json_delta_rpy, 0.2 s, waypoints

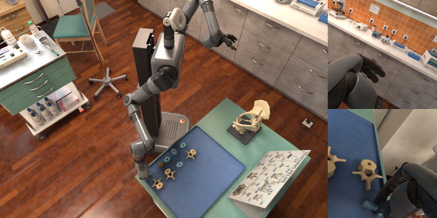R 36 -664 36, 2 2 -100, 40 -92 -1, 0, tips 13 40 122, 23 46 123, 6 44 67, -13 42 60. L 457 240 354, 86 2 -51, 3 -100 0, 72, tips 17 -2 123, 28 -91 124, 6 -90 125, -17 -91 121. Base. Camera 268 -1070 1389, -14 55 -82, 98 20 -3

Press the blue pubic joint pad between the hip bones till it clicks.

{"right": {"position": {"x": 8.6, "y": 1.0, "z": -2.1}, "rotation": {"roll": 0.0, "pitch": -0.1, "yaw": 0.0}, "thumb": {"thumb_x": 2.0, "thumb_y": 0.0, "thumb_z": 0.0}, "index": {"index_x": 1.0, "index_y": 5.0, "index_z": 1.0}, "middle": {"middle_x": 0.0, "middle_y": 0.0, "middle_z": -3.0}, "ring": {"ring_x": 0.0, "ring_y": 1.0, "ring_z": -3.0}}, "left": {"position": {"x": 0.0, "y": -0.7, "z": 0.3}, "thumb": {"thumb_x": 0.0, "thumb_y": -0.3, "thumb_z": 0.0}, "index": {"index_x": -0.2, "index_y": -0.2, "index_z": 0.0}, "middle": {"middle_x": 0.0, "middle_y": -0.1, "middle_z": 0.0}, "ring": {"ring_x": -0.4, "ring_y": 0.2, "ring_z": 0.0}}}
